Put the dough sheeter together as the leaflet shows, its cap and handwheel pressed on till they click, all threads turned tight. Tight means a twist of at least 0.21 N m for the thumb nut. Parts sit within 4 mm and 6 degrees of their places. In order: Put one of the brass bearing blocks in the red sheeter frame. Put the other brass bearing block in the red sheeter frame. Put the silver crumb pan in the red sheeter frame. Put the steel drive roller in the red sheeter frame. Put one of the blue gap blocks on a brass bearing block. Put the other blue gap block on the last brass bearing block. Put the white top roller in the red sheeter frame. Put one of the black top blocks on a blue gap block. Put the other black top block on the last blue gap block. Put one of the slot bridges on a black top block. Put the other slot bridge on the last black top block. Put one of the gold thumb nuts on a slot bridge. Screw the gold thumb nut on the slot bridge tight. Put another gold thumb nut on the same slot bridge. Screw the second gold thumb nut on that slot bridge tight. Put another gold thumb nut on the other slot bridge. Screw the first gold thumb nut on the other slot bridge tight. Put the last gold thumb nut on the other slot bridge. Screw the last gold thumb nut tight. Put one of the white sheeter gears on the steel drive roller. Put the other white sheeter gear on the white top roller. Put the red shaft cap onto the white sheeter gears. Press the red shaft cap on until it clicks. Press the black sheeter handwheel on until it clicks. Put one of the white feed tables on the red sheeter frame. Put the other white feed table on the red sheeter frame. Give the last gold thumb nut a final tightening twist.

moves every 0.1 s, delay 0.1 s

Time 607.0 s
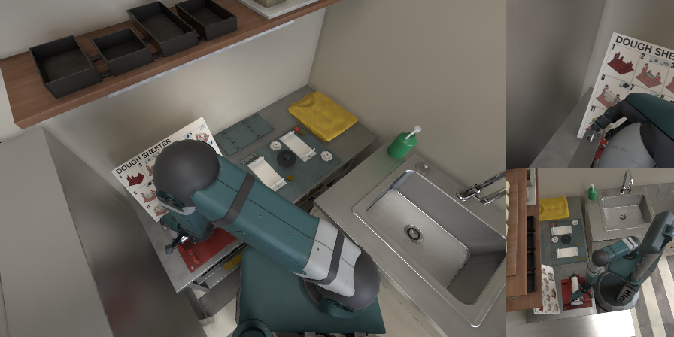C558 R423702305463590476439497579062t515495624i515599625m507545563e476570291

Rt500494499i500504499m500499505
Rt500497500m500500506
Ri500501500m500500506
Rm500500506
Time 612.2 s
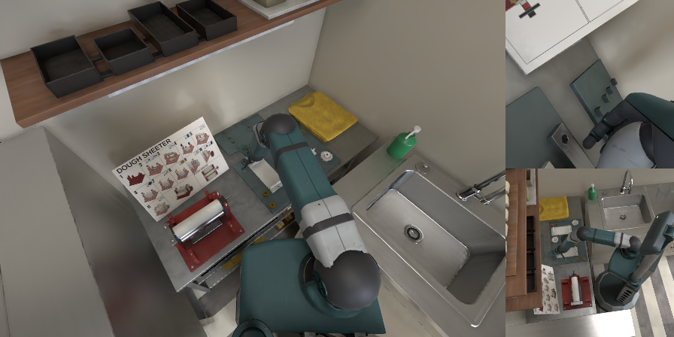C558 R494736414523596518437500578017t515525624i516569625m506543574e517608344

Ri499495500
Rt501506500i500495500
Ri500499500
Rt501506500
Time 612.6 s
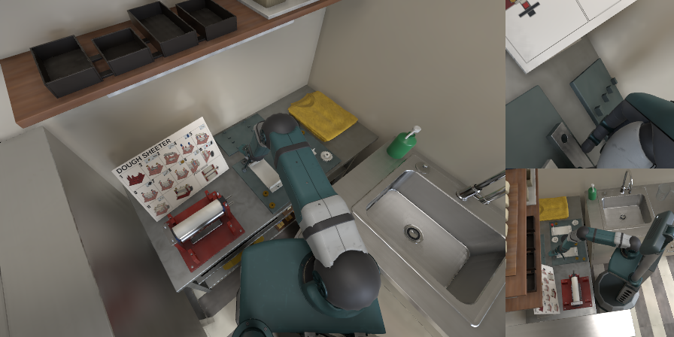C558 R495736414523596518437501578011t514528625i515563626m506543574e517607344

Rt501507500
Rt502508500
Rt502508499
R498504500t501504499i500497499
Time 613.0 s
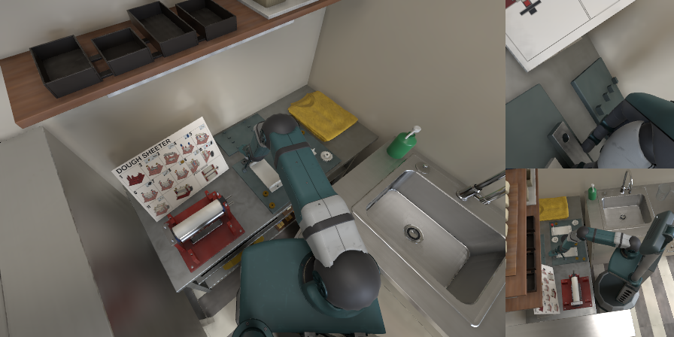C558 R495737413523596518437501578007t514532625i515565626m506544574e517608343

Rt501507498i501491498m500500499
Rt501508498i501490498m500500497
hold
Rm500500497
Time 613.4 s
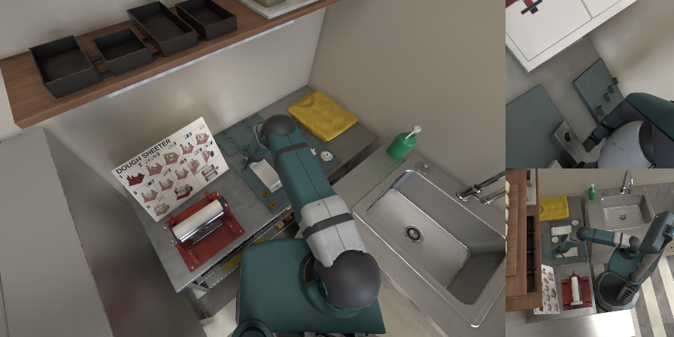C558 R494737413522596518437500578007t514532625i515565626m506544572e517608343

Rm500500497
hold
Rm500500497
Rt501504499i501496499m500500499
R501500500t501500500i500500501m500500501
R501499500t500498500i500502500m500500502
Rt500496500i500504500
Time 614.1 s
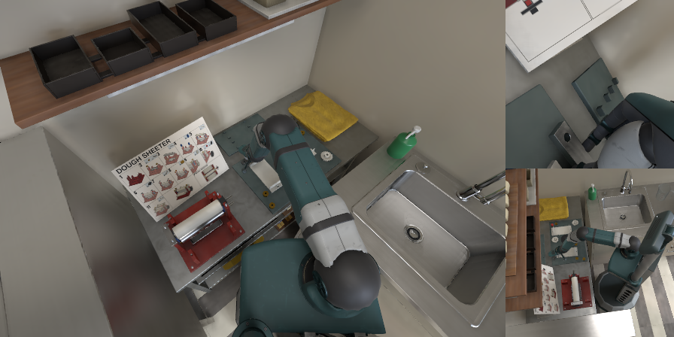C558 R494737413522596518437500578009t514531625i515566627m507544569e517608343

Rt500490499i500507499m500500502
Rt501490499m500500502
Ri500501499m500500502
Rt502496499i500498500m500500502
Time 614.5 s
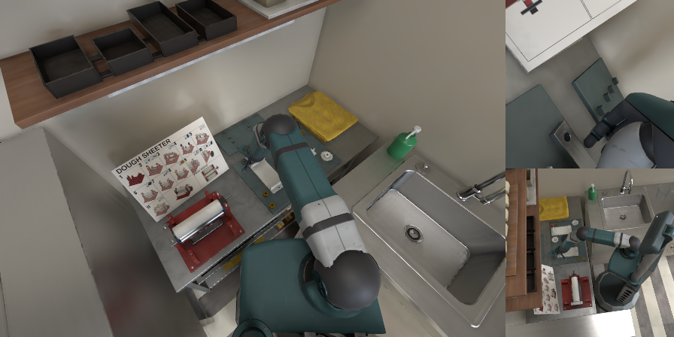C558 R494737413522596518437500578020t514523624i515572626m507544571e517608343

R500497500m500500502
R499490499t501500500i500498500
R498483498t500502501m499500502
R498481498500499500500t500503501
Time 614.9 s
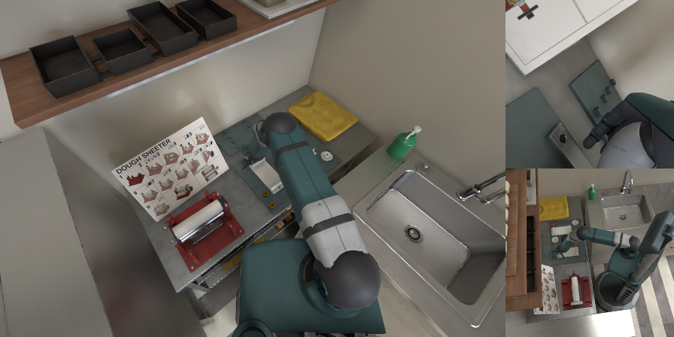C558 R494734413522596518437500578021t516521624i515570626m507544573e517606343

R498481499t500503500m500500501
R498481499
R498484499
R499492499
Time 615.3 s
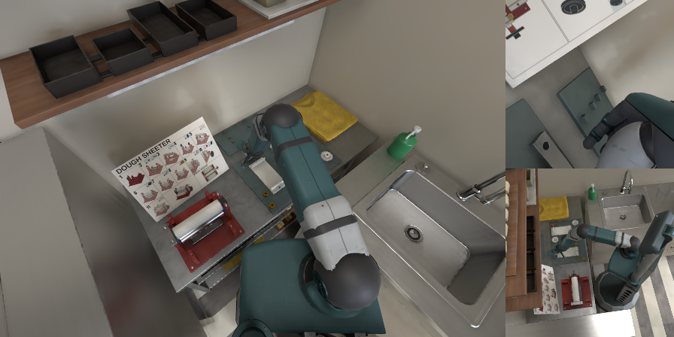C558 R493726412522596519436500577018t516524624i515569625m506543574e517598342

Rt499500500
R500500500
hold
hold
R499500499
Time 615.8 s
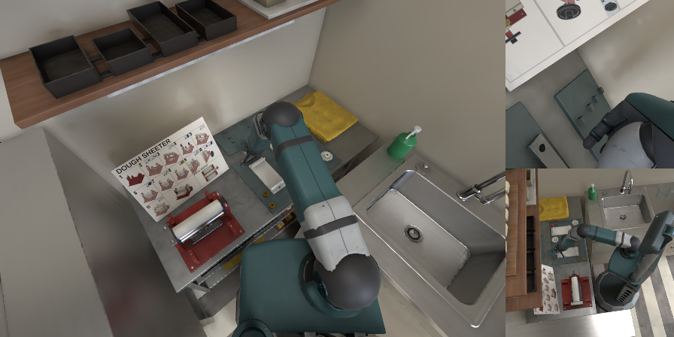C558 R493724412522596518436500577018t515524624i515569625m506543574e517596341

hold
hold
hold
R502512501
R503523502
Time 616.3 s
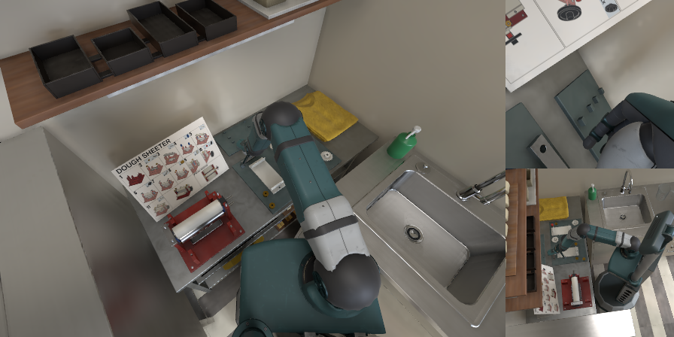C558 R493724412522596518436500577018t515524624i515569625m506543574e516596341

R503525502
R502522502
R502516501
R501510501
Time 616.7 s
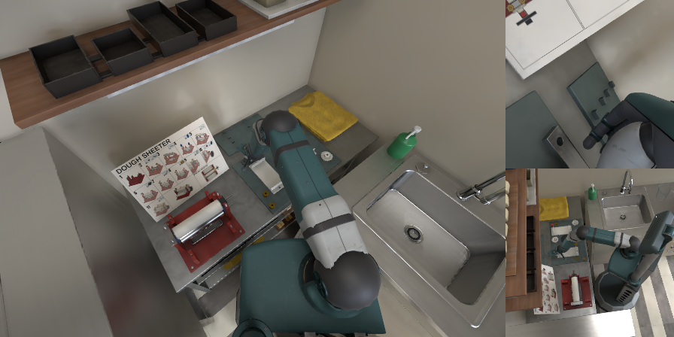C558 R494734412523596518436500577018t515524624i515569625m506543574e517606343

R501505501
hold
hold
Rt500504500i500495500
hold
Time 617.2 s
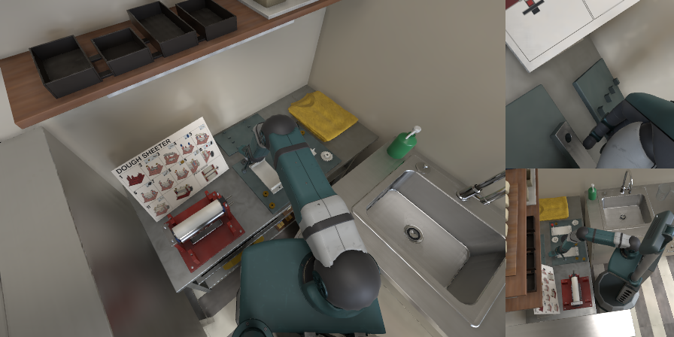C558 R494737413523596518437500577018t515524624i515569625m506543574e517608343

Rt500504500i500499500
R500501499t500504500i500501499
Rt500504500i500502500
R500501500500501500500
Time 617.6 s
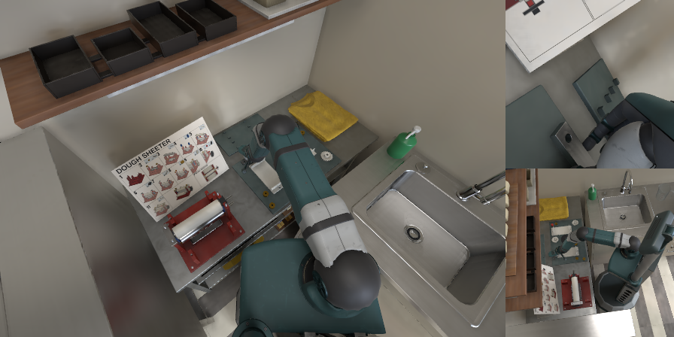C558 R494737413523596518437500577011t515529624i515567625m506544574e517608343

Rt500504500
R500501500500500500500t500504500
Rt500504500
Rt501501499i500497499
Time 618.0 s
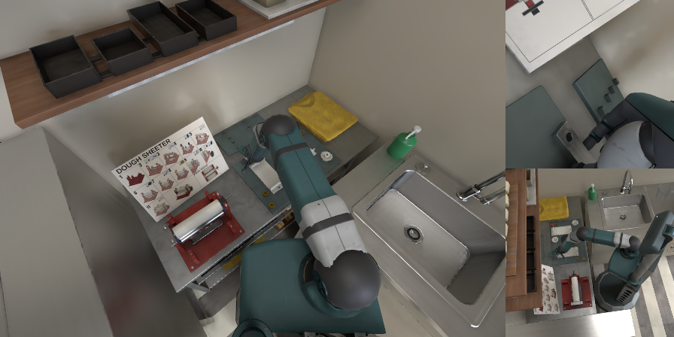C558 R494737413522596518437500578008t515533625i515568626m506544574e517608343

Rt501505498i501493498m500500497
hold
Rm500500497
Rm500500497
Rt501503500i500497500m500500497
Rt501502500i500498500m500500497
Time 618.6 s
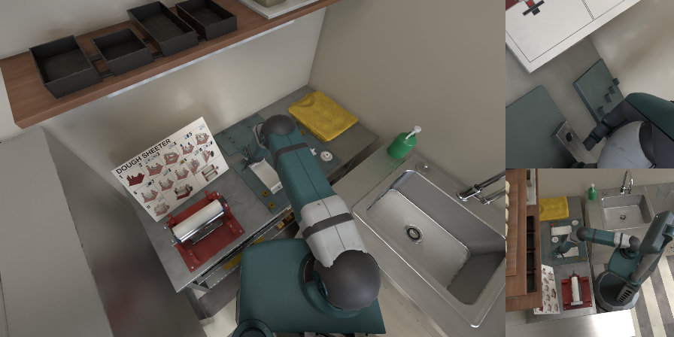C558 R494737413522596518437500577007t515533624i516566625m507544570e517608343

hold
Rt501503499i500497499
Rt501504499i501495499m500500499
Rt501505498
Rt501506498i501494499m500500498
Rm500501498
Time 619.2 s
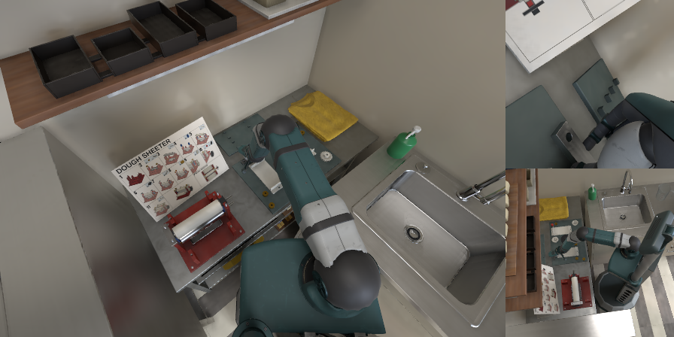C558 R494737413522596518437500577007t515533624i516566625m507544567e517608343

hold
hold
R501492500
R501481500
R504465500500501500500t500505499i500495499
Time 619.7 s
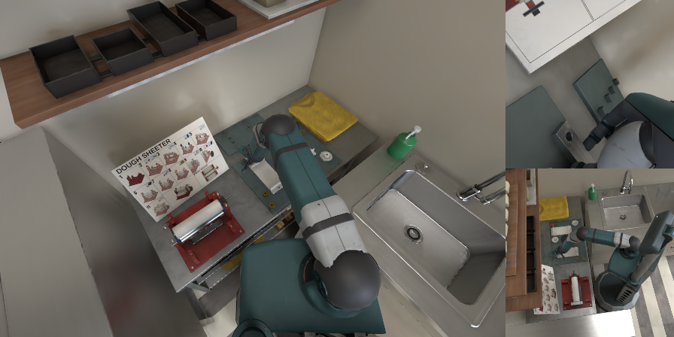C558 R494736412522596518437500577007t515533624i516566625m507545565e517607343

R512455498500502500500t500502500i500497500
R529463496500505500500t500503499i500496499m500499501
R545479494500508500500t500505499
R554492493500509500500i501494499
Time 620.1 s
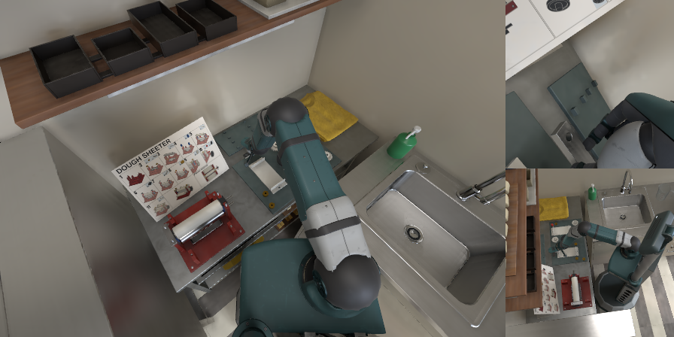C558 R500721412523596518440499580008t515533624i515567626m507544565e521592341

R556497493500510500500t501507499i501494499m500500499
R556499490499510500500
R557499488499510500500m500501499
R557499486500510500500t500506498i501493498
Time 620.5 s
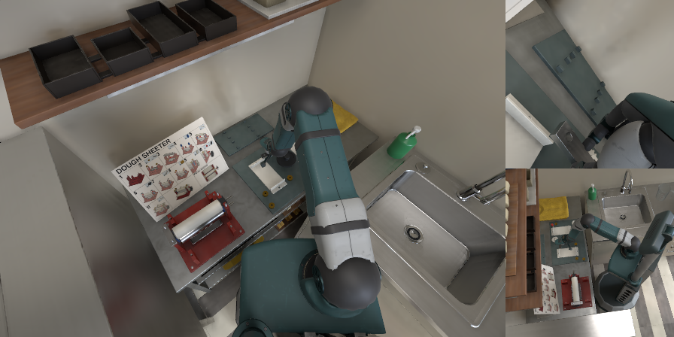C558 R523719408525596514452500588007t515533624i515566626m507544565e532586342

R555500484500510500500
R555500481500511500500
R554502480500511500500
R551508479500510500500
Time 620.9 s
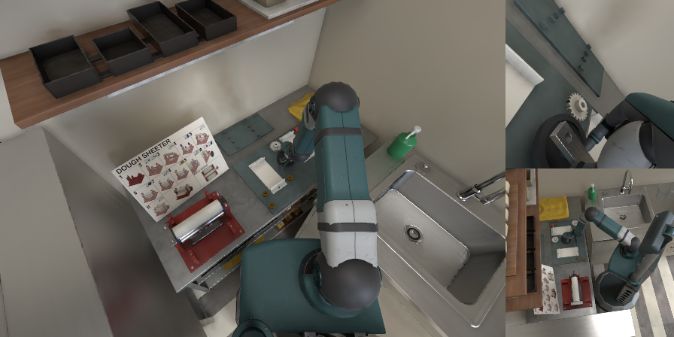C558 R547719401527596510467499594007t515533624i516566625m507545565e545584342

R547517480499510500500
R531531488500507500500
R515540495
R505534498
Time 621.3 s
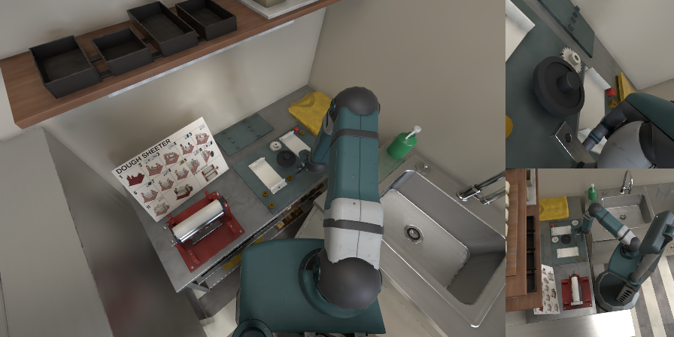C558 R564726393528596506480500598007t515533624i516566625m507545565e556589343

R501521499
R500509499
R500502500
hold
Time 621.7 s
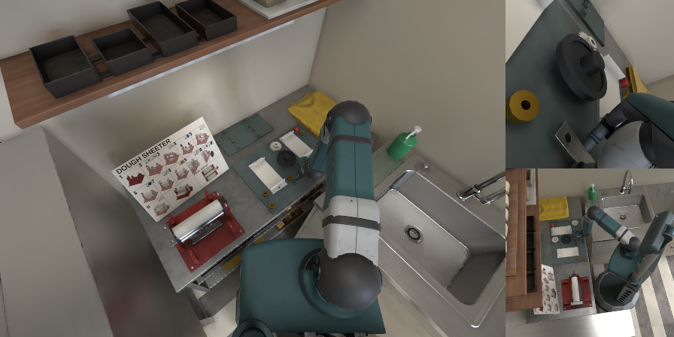C558 R566737393528596506481500598007t515533624i516566625m507545565e557599345

R500500500
hold
R500500500
R499501500500498499500
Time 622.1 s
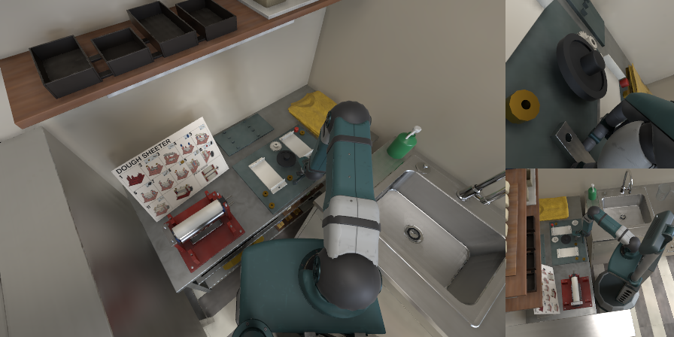C558 R566737393528596506481500598007t515533624i516566625m507545565e557599345

R499501499501492494500
R498502498503486488500
R498502498505484485500
R498503497506484484500
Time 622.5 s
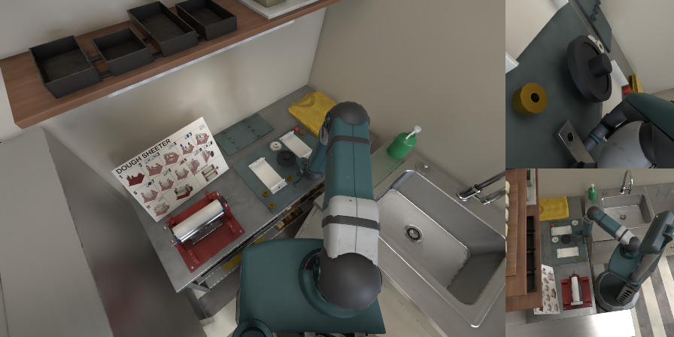C558 R566737393536593512470500595007t515533624i515566625m507545565e557600345

R498503497507485484500
R498503497508486484500
R498504497510487484500
R498504497511488484500
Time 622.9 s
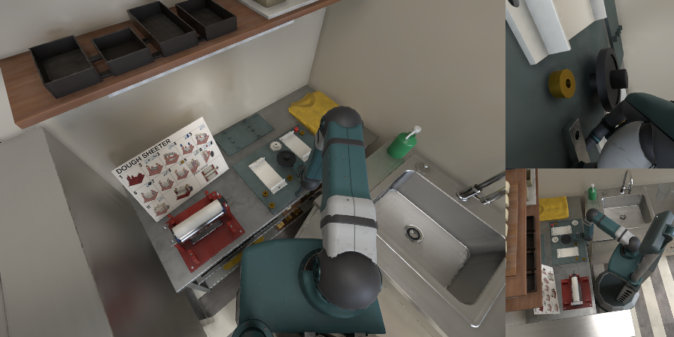C558 R566737392552580531449500586007t515533624i515566625m507545565e555605346

R498504497512489483500
R499504497512491484500
R499503498507495490500
hold
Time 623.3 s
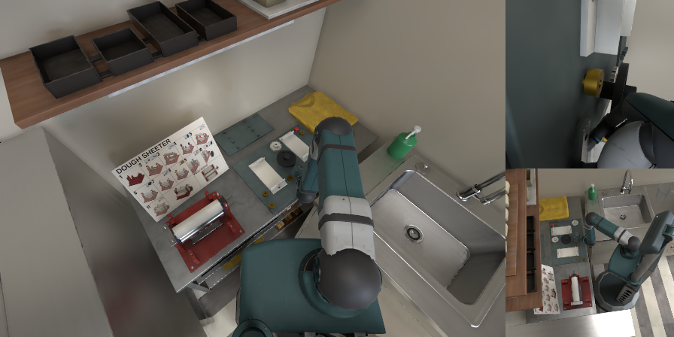C558 R565738392562559552436500577007t515533624i515566625m507545565e554615347

hold
R500501500500500500500t500505499i500495499
Rt500501500i500498500
Rt500499500i500501500
Rt500497500i500503500
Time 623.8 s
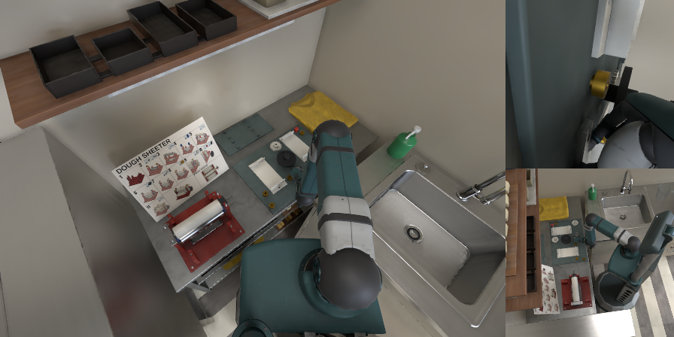C558 R565738392563556554434500576008t514533624i515567625m507545565e554617347

Rt500496500i500504500
hold
Ri501502500
hold
R500499500i501501500
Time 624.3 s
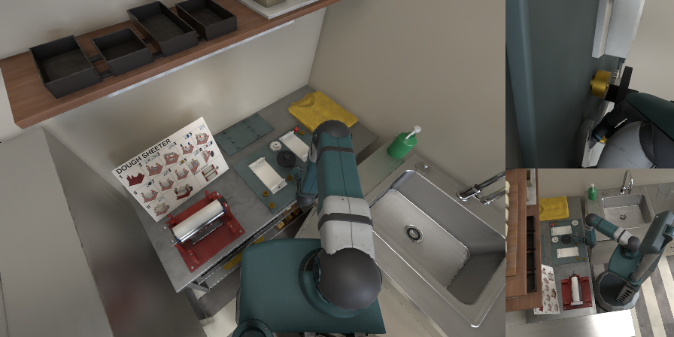C558 R565738392563556554434500576014t514529624i515570625m507545565e553617347

R498495498
R495488496500499500500i500501500
R492478493500498500500t501497500i500498500m500499504
R490472490500498500500t501496500m500500506
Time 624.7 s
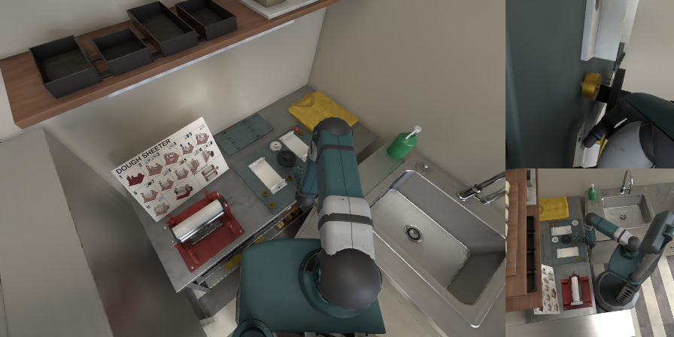C558 R564734390562556555434500575015t514528624i516571625m507545565e553615347

R493481493m500499507
Ri499499500
Rm499500503
hold
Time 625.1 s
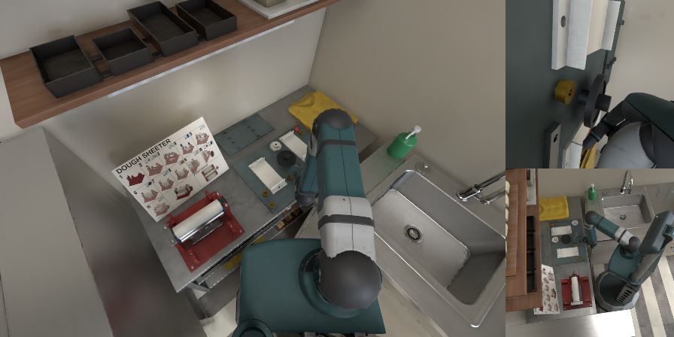C558 R561728388561556556433500574017t515525624i515569625m507543573e551607347

R500500500
Rm500500501
R501499500500503506500t500495500i500505500
R503498501500510516500
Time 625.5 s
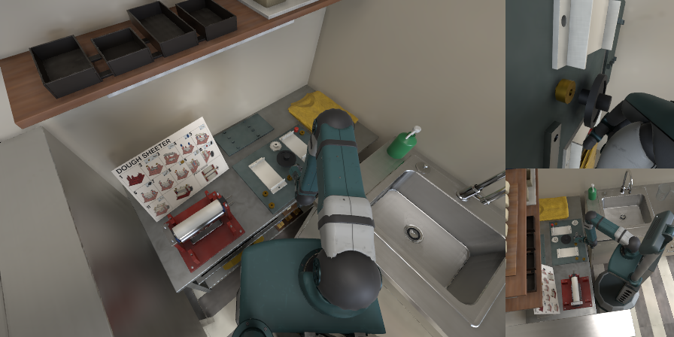C558 R561728388561557555433500574017t515524624i515569625m506543574e551607347

R505497502500514523500t500492500i500508500
R505496501501516525500
R505496501501516525500t500492500i500508500
R505498501501516525500t500494500
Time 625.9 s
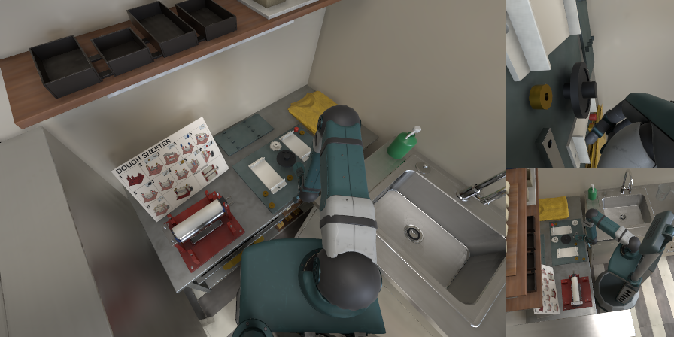C558 R563727388549575544454480586030t515516624i515578625m506544574e554603346

R506497502502517525500t500492500i500508500
R506497501502517525500i500505500
R506498500502517525500t500492500i500507500
R506498500502517524500
